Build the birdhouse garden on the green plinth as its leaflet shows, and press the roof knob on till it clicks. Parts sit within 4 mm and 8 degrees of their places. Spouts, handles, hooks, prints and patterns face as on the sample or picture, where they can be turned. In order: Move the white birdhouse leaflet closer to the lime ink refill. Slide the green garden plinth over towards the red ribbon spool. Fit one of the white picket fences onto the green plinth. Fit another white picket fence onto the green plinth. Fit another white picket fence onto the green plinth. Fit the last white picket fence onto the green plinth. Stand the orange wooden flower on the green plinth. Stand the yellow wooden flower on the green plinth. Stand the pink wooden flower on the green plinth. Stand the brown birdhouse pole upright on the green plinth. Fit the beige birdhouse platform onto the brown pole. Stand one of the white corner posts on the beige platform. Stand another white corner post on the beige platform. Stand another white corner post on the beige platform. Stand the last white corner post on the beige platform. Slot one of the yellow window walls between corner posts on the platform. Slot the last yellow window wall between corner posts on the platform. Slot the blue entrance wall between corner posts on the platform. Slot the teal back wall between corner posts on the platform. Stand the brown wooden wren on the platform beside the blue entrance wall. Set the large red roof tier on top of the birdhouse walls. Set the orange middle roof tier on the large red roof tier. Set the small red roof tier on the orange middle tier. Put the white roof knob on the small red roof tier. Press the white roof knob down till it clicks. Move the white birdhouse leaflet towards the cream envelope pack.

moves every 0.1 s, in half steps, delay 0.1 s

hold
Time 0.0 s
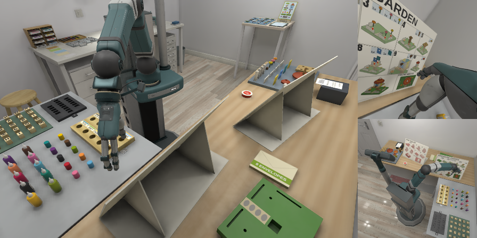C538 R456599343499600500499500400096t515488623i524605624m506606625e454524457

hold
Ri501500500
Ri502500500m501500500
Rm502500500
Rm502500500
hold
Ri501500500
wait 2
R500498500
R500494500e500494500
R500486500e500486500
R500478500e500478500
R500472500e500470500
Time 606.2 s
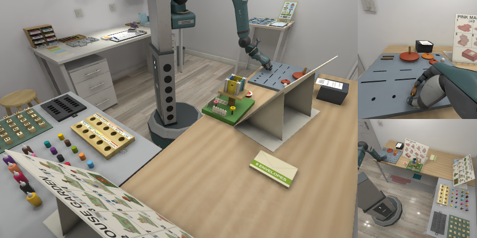C538 R647631552555580522538500407019t515523624i515570626m506544574e574509583

Rt500505500i500494500
hold
Ri500493500
Rt499505500i500493500
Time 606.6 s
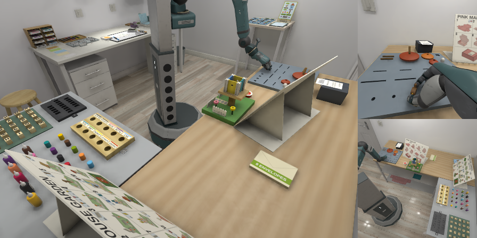C538 R647631552555580522538500407012t516527624i515565626m506544574e574509583

Rt499504500i500493500
Rt499502500i500493500
Rt500504499i501495498m500500499
Rm500500497
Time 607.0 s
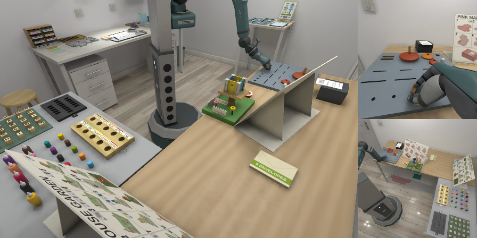C538 R647631552555580522538500407009t515528625i515560627m506544574e574509583

hold
Rm500500497
Rm500500497
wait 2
R500484500
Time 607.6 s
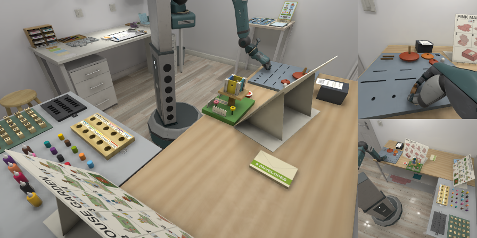C538 R646631552555580522538500407009t516528625i516561625m506544570e574509583

R500468500
R499454499
R499450499
R500440500499498501500
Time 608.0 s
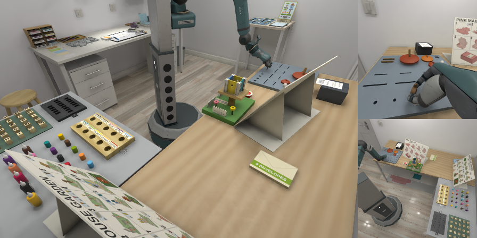C538 R646624552555580522538500407009t516528625i516561625m506544569e572502584

R501430501
R501426501497498500500
R501432501
R500450500
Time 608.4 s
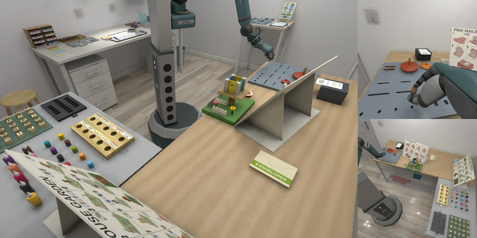C538 R646609552555581522539498408009t515528625i516561625m506544569e568490587

R500466500499500499500
R501482501
R501490501
hold
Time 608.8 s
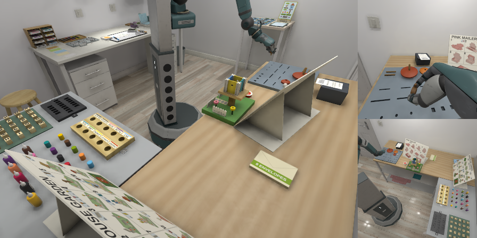C538 R646603552555581521539498408009t515528625i516561625m506544569e566486588

hold
hold
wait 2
B503500502
B513500507
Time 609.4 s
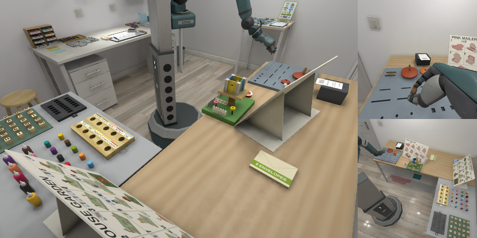C538 R647603553555581521539498408009t515528625i516561625m506544569e566486588

B527500514
B540501520
R505502503 B551501526
B559501530
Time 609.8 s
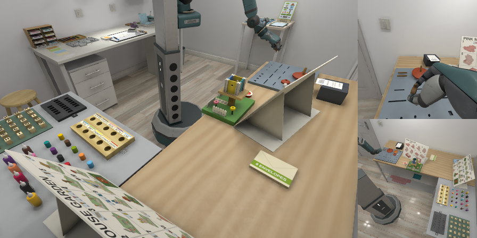C538 R665603569554581525545498411009t515528625i516561625m506544569e582486599

R501500502498500501500 B562501533
B562502535
B559502534
R497498499500500500500 B552501529
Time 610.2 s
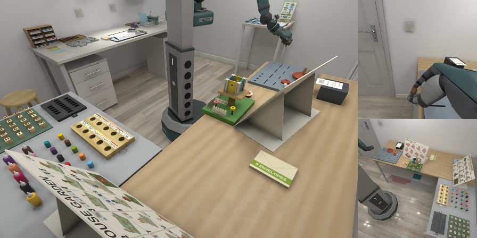C538 R693603597551581530554497416009t515528625i516561625m506544569e607486619

B542501522
B529500517
R498498497 B515500509
B504500501
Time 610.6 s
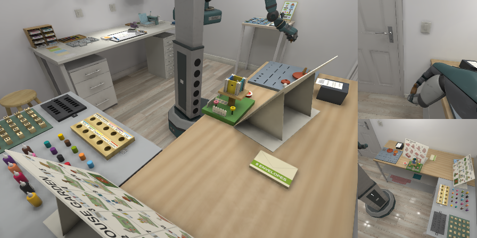C538 R706603612549581532558497418009t515528625i516561625m506544569e620486630

B500500493
B499500485
B500500476
R500500500 B500500468
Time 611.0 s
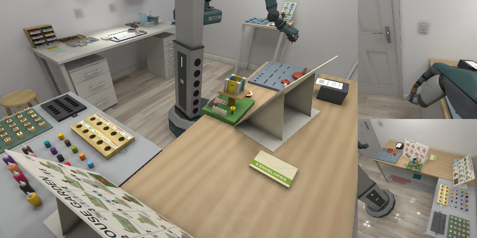C538 R705603605550581530554497416009t515528625i516561625m506544569e619486626

B500500459
R499500498 B500500452
B500500445
B500500439
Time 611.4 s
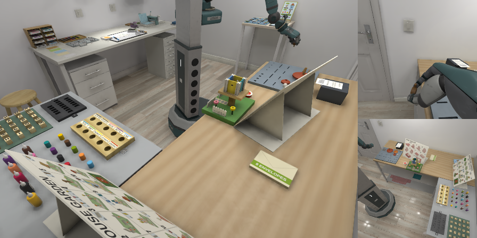C538 R698603582554581523542497409009t515528625i516561625m506544569e616486615

R499500498 B500500433
B500500428
B500500424
B500500421
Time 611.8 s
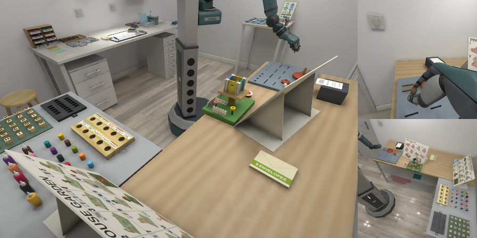C538 R681603550558581511523497403009t515528625i516561625m506544569e608486600

B500500418
R498500499500500500500 B500500416
B500500415
B501500415
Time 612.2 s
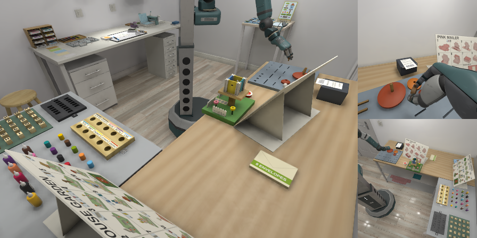C538 R654603518558581497498497400009t515528625i516561625m506544569e595486584

B501500415
B500500417
B500500420
B500500423
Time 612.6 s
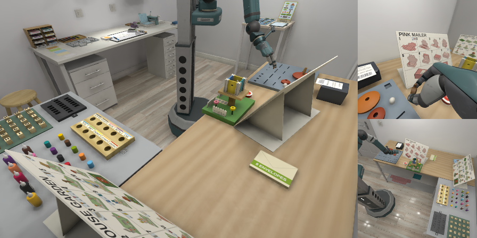C538 R620603493556581483474497404009t515528625i516561625m506544569e579486571

B500500427
R502500500 B500500432
B500500438
B500500443
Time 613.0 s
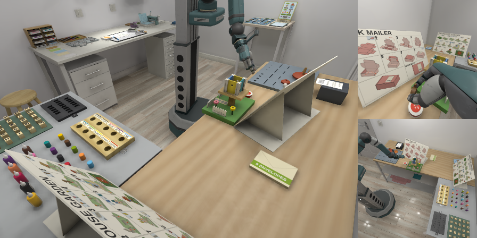C538 R588603480551581472455497411009t515528625i516561625m506544569e564486565

B500500450
B500500457
B500500465
R500500500 B500500473
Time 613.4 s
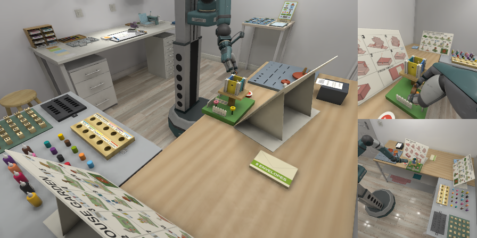C538 R566603474547581465444497418009t515528625i516561625m506544569e553486562

R502500500 B500500481
B500500489
R502498502
hold
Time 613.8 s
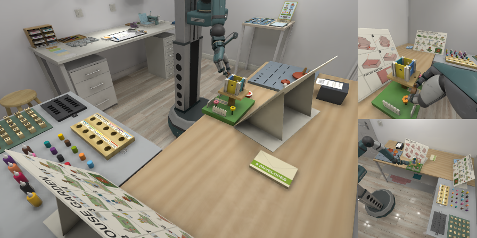C538 R560603474546581463441498420009t515528625i516561625m506544569e550486561

R500500500
hold
hold
hold
R501490485
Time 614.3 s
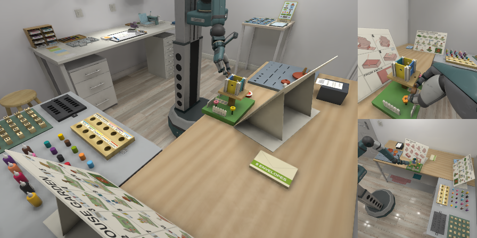C538 R560603474546581463441497420009t515528625i516561625m506544569e550486561

R502478469
R504464452498500500500
R506458441
R505460438498498500500
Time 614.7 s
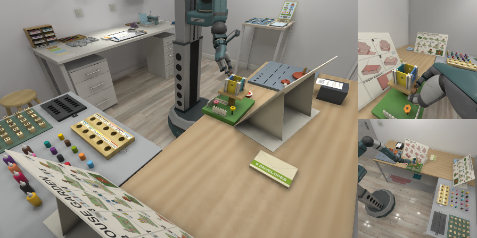C538 R561596464546581463441497419009t515528625i516561625m506544569e550486561

R504468442
R501486459
R501502477
R500508490498500500500
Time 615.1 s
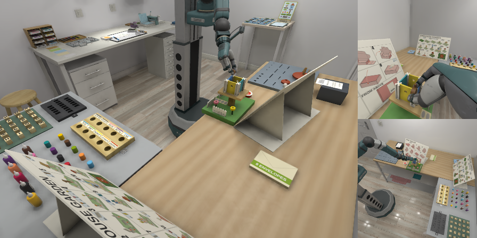C538 R562593455546581463441496419009t515528625i516560625m506544569e551489560

R499506494
hold
hold
hold
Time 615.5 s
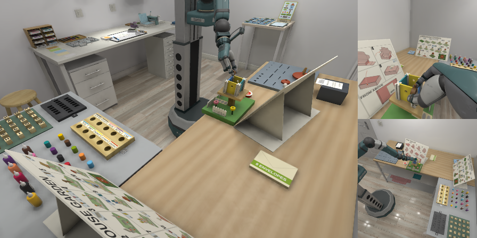C538 R561593455546580462442495419010t516527625i516559625m506544569e551489559

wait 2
R487508497500502502500
R472508492
R461510490500504502500
R459510490502504502500
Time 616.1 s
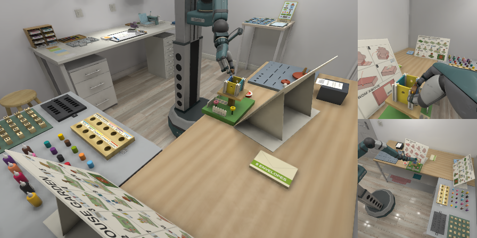C538 R557593453544581462440495420004t516530624i517554623m506544569e549491559

R459512492503504503500t500502499i500501501m500500499
R466516493
R485528495504502501500t500501500i500499500
R502540498506500499500t500501500
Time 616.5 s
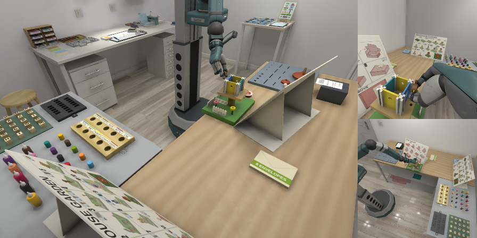C538 R550598452542583463439496421002t516532623i517556624m506544569e546494557

R508536498506500499500t499502501i499499501m500499506
R508528500504500499500t499503501
R504516501502500500500t499503501i500498501
R502510500502500500500t500505500i501495500
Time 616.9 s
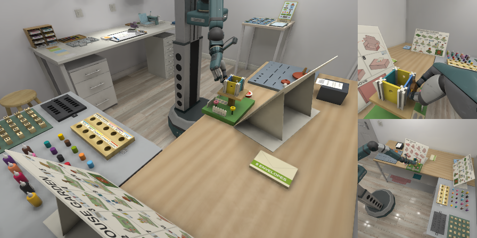C538 R552604452543583465439499421000t515535625i516555626m506543574e547498555

Rt500506500
Rt501503499i501496499
Rt501504498i501496498m500500498
Ri500497498m500500497
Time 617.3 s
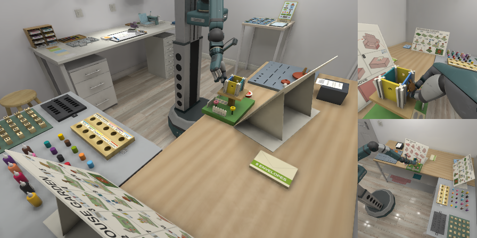C538 R552604452543583466439499421000t515536625i517551625m506543574e547499555

Ri500500499m500500497
Rm500500497
Rm500500497
hold
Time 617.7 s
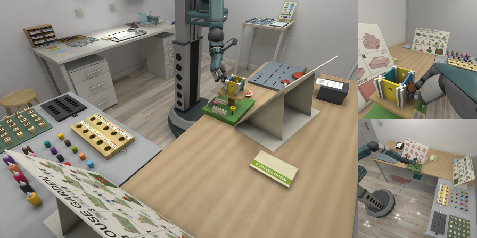C538 R552604452543583466439499421000t515535624i517550625m506543570e547499555

hold
R497500503
R493500506
R489500506500500502500
R489498506
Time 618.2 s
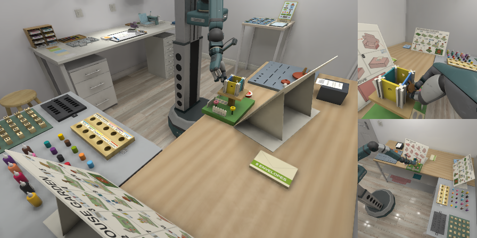C538 R551604452543584466439499421000t515535624i517550625m506543569e546498555

R489498506500502500500
R491500506
R495500503
R497500503
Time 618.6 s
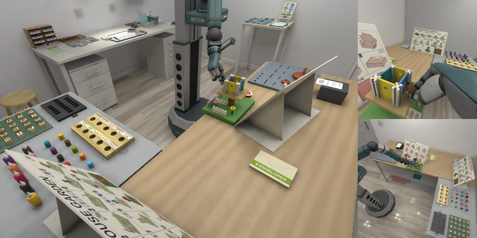C538 R549604454542584465438499422000t515535624i517550625m506543569e545497556

hold
hold
hold
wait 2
R500482500
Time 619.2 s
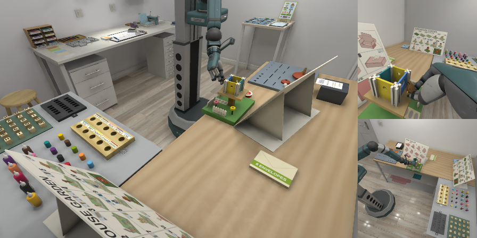C538 R549604454542584465438499422000t515535624i517550625m506543569e545497556

R500462500
R505448503501496504500
R514446507502490508500t502506499m500501499
R527456513501482514500
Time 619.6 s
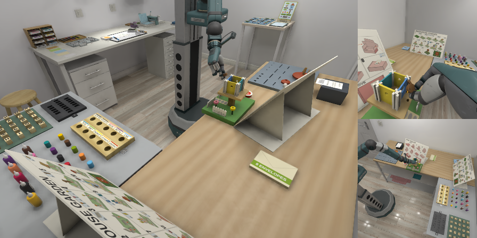C538 R550595454541585467441497420000t515535624i517550625m506543569e546490559

R537468519502476520500
R541480522503472524500
R541486522501470524500
R542496524501470524500
